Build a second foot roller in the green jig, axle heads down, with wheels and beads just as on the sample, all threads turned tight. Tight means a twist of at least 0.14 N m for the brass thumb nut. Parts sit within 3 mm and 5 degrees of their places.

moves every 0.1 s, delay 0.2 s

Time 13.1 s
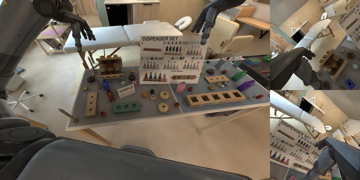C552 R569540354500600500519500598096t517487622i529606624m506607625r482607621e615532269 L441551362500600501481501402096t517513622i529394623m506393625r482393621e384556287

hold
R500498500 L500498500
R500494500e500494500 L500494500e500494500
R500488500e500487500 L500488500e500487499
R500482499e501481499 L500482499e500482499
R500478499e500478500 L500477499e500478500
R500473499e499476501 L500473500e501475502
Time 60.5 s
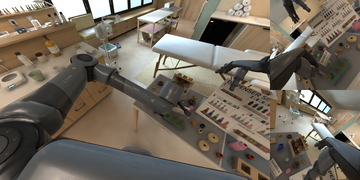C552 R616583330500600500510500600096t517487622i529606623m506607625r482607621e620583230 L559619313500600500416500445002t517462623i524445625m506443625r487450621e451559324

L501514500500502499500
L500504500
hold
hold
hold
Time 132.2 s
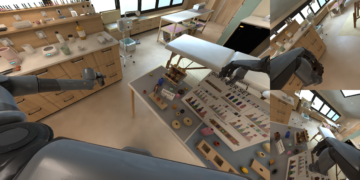C552 R618583331500600500511500599036t516520624i526573625m506573624r485573621e622578228 L436642382501600501510501401046t517486624i526424624m506423624r485430621e387553294

L549485484500511500500e505495507
L549485484499511500500e506498508
L548485484499510500500e508500510
L549484484500510500500e509500511
L548485484500510499500e512500514
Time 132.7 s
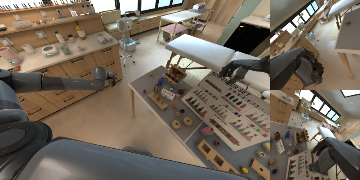C552 R618583331500600500511500599036t516520624i526573625m506573624r485573621e622578228 L460635374500600501492501400046t517486624i526424624m506423624r485430621e391552298

L549485484499511499500
L549484485500511500500
L548485484500510500500
L548485484500510500500e522501519
L548485484500510500500e523498519
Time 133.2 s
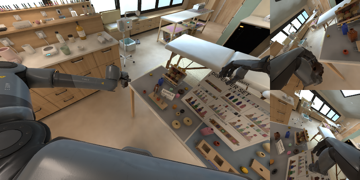C552 R618583331500600500511500599036t516520624i526573625m506573624r485573621e622578228 L490626364501600501471501404046t517486624i526424624m506423624r485430621e399553306

L549485484500511500500
L549485484500511500500
L548484484500510499500
L548484484500510499500e530498516
L548484484500510500500e534495516
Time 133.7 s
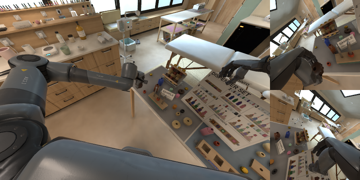C552 R618583331500600500511500599036t516520624i526573625m506573624r485573621e622578228 L514618355501600501454501411046t517486624i526424624m506423624r485430621e413553316

L548485484500510500500e535497514
L548485484500510500500e536496512
L548485484500510500500e537494510
L545487485500510499500
L530499490500507499500
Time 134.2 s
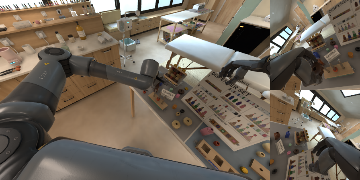C552 R618583331500600500511500599036t516520624i526573625m506573624r485573621e622578228 L543609345501600500436501423046t517486624i526424624m506423624r485430621e434550323

L513511495
L503511498
hold
hold
L500500500
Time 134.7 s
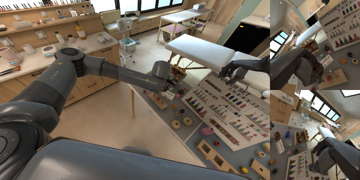C552 R618583331500600500511500599036t516520624i526573625m506573624r485573621e622578228 L549612343501600500433501426046t517486624i526424624m506423624r485430621e441553324

hold
hold
hold
hold
hold
L501502498
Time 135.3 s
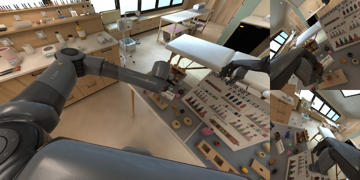C552 R618583331500600500511500599036t516520624i526573625m506573624r485573621e622578228 L549612343501600500433501426046t517486624i526424624m506423624r485430621e441553324

L504504495
L507508491
L509511487
L509512487
L508512489
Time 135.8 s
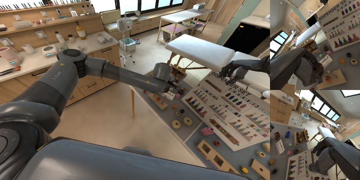C552 R618583331500600500511500599036t516520624i526573625m506573624r485573621e622578228 L552615339501600500433501426046t517486624i526424624m506423624r485430621e444555324

L505511493
L501510497
L499509500
L499510500e502501500
L500513500e502505499
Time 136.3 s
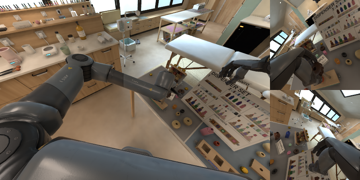C552 R618583331500600500511500599036t516520624i526573625m506573624r485573621e622578228 L554621336501600500433501426046t517486624i526424624m506423624r485430621e446559324

L501518500e502510498
L500525499e502514497
L499530500e501517496
L499533499e504517496
L500532499
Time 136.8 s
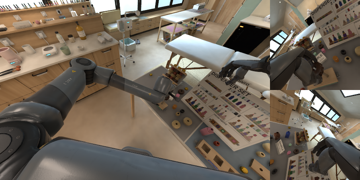C552 R618583331500600500511500599036t516520624i526573625m506573624r485573621e622578228 L554633337501600500433501426046t517486624i526424624m506423624r485430621e447565323

L500523500
L500514500
L499507499
hold
hold
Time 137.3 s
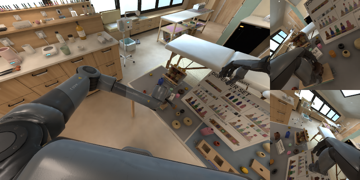C552 R618583331500600500511500599036t516520624i526573625m506573624r485573621e622578228 L554644336501600500433501425046t517486624i526424624m506423624r485430621e449571321

L500500500
Lt501490499i500505500m500505499
Lt500497500i500502500m500502500
Lt500501500i500499500m500499500r500499500
Lt500501500i500499500m500499500r500498500
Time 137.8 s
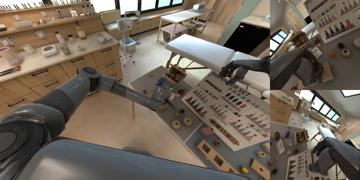C552 R618583331500600500511500599036t516520624i526573625m506573624r485573621e622578228 L554644337501600500433501425047t517486623i526423625m506423624r485430621e449571321

Lt500502500i500498500m500498500r500497500
Lt500502500i500498500m500498500r500497500
Lt500505500i501494500m500494500r499493500
Li501493500m500493500r499487500
Lm500495500r499488500
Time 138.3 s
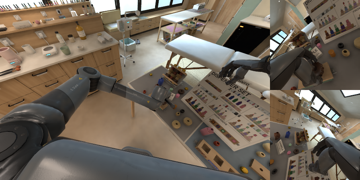C552 R618583331500600500511500599036t516520624i526573625m506573624r485573621e622578228 L554644336501600500433501426056t516491624i527418625m506417624r485424621e449571321

hold
R501500499t500498500i500502499m500502500r500502500 L500498500
R505499495t500492500i501508499m500508500r499508500 L500493500
R510498488t500487500i501513500m500513500r499513500 L500486500
R519497478t500484500i501515500m500516500r499515500 L500474500
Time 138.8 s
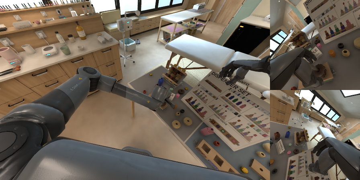C552 R620583329500600500511500599045t516516624i526578624m506578624r485578621e622578227 L554642336501600500433501426062t516493624i527414625m506414624r484414621e449571321

R528497469500501500500m500511500 L500463500e496478506
R533497463 L500456500e495474506
R536496461500501500500i500502500 L498454501e493475505
R536496461r500501500 L491459504500499500500e489475504
R535497461499501500500 L481464510500498500500
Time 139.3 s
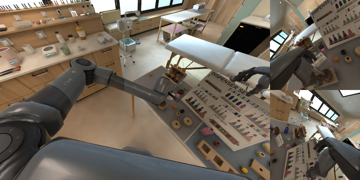C552 R636581311499600501513499599072t516502624i528590625m506591624r484590621e619583215 L553621337502600500433502425062t516493624i527414625m506414624r484414621e446560324

R534498462 L470470516500497500500
R534500463499501500500 L461475520500496501500
R535502462 L458477521499496501500
R535504462499501499500 L459477521499496500500e463482491
R535506462 L459477521500496500500e464479488
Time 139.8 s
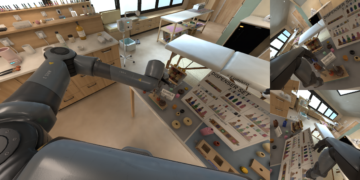C552 R655581289499600501514499599072t516502624i528591625m506591624r483591621e615586206 L535606347502600500438501421062t516493624i527414625m506414624r484414621e430550322

R535509462500501500500 L459477522500496501500e466480486
R534511463500501500500 L459477521499496501500
R534512463499501500500 L458477521500495501500
R534514463 L458477522500495500500
R533516463499501499500 L458480519499496500500
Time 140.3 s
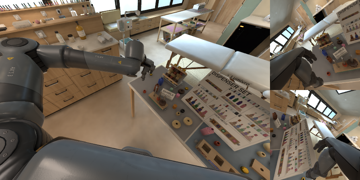C552 R672585270499600501515499599072t516502624i528591625m506591624r483591621e613586201 L514593357501600501444502417062t516493624i527414625m506414624r484414621e411539314

R533517463 L457481517500496501500
R533517464500501500500 L456483515500495501500e475486477
R531519467500502500500 L455486512500495501500e477487476
R527521471 L454488510500495500500e478489474
R521525476 L453492507499495500500
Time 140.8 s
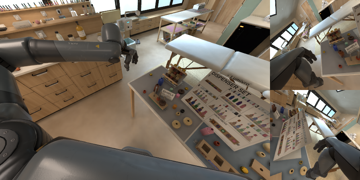C552 R691597249499600501517499598072t516502624i528591625m506591624r483591621e613584199 L488583367501600501452501412062t516493624i527414625m506414624r484414621e396533302

R516527482 L452493504500495500500
R510531489499501499500 L451496502500495501500
R505534494 L450498500499495501500
R502537498 L449500498500495500500
R501538499 L448502496500494500500
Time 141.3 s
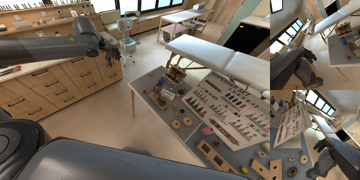C552 R697614241499600500518500598072t516502624i528591625m506591624r483591621e613585199 L461581369501600501461501408062t516493624i527414625m506414624r484414621e385529285

R500539500 L448502495500494500500
R499539500 L448502495499495501500
R499539500 L450503495499495501500
R500538500 L455503496500495500500
R500537500 L467501497500496500500
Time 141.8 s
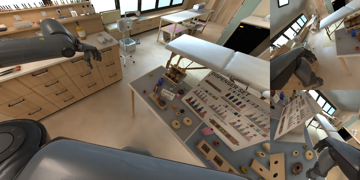C552 R697633241499600500518500598072t516502624i528591625m506591624r483591621e610591202 L435582367501600501470501405062t516493624i527414625m506414624r484414621e380525267

R500533501 L480500498
R500524500 L491500499500499501500
R500515500
R500507500
L500500500
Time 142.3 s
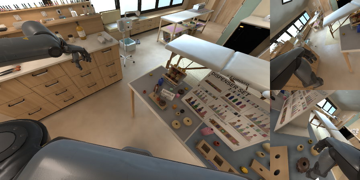C552 R697649241499600500518500598072t516502624i528591625m506591624r483591621e610594205 L425582366500600501473501404062t516493624i527414625m506414624r484414621e379523261

hold
hold
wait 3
R497503498
R494507496
R492511493
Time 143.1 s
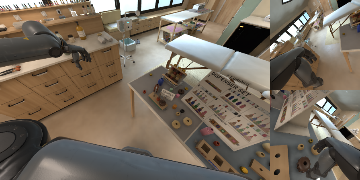C552 R697650241499600500518500598072t516502624i528591625m506591624r483591621e609594205 L425582366500600501473501404062t516493624i527414625m506414624r484414621e379523261

R491514493500500499500
R493517495 L500500500
R497517498
R500513500
R500507500
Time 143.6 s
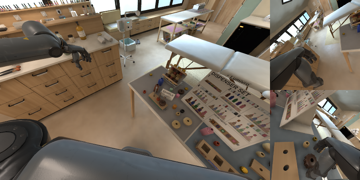C552 R693657238500600500518500598072t516502624i528591625m506591624r483591621e606597204 L425582366500600501473501404062t516493624i527414625m506414624r484414621e379523261

R500503500
hold
hold
Rt501502500i500497500m500497500r500498500
Rt501508500i499491500m500492500r501492500
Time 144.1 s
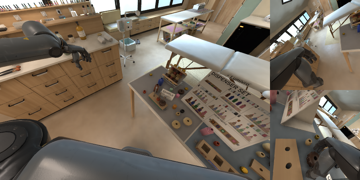C552 R693660238500600500518500598072t516502624i528591625m506591624r483591621e606598204 L425582366500600501473501404062t516493624i527414625m506414624r484414621e379523261

Rt500512500i499488500m500488500r501489500
Rt500512500i499488500m500488500r501488500
Rt500511500i499490500m500489500r501489500
Rt500503500i500495500m500495500r500495500
Rt500502500i500499500m500501500r500496500
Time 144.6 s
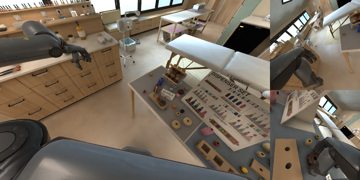C552 R693660238500600500518500598048t517513624i526577625m506577625r485576621e606598204 L425582366500600501473501404062t516493624i527414625m506414624r484414621e379523261

Rt501508499i500497499m500500499
Rt501513498i500495499m500499499
Ri500494499m500497499
Rt501513498i499491499m500494499r500497500
Rt501512499i499490499
hold
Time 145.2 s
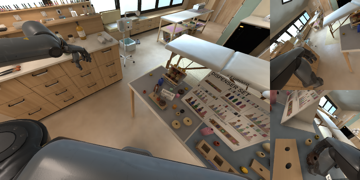C552 R693660238500600500518500598047t517515623i526578625m506579624r485573621e606598204 L425582366500600501473501404062t516493624i527414625m506414624r484414621e379523261

hold
R500493500
R500485500
R500473500
R500463500
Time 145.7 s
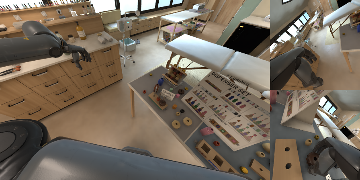C552 R693658238500600500518500598047t516514624i526577625m506577624r485571621e605597203 L425582366500600501473501404062t516493624i527414625m506414624r484414621e379523261

R500457500
R500455500
R500455500
R500455500
R500455501
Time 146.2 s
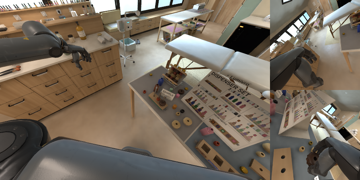C552 R694636238501600500518500598047t516514624i526577625m506577624r485571621e606594197 L425582366500600501473501404062t516493624i527414625m506414624r484414621e379523261

R499456501500499501500
R495459504500498501500
R489465508500496501500
R482471514501494500500
R475477520501492500500
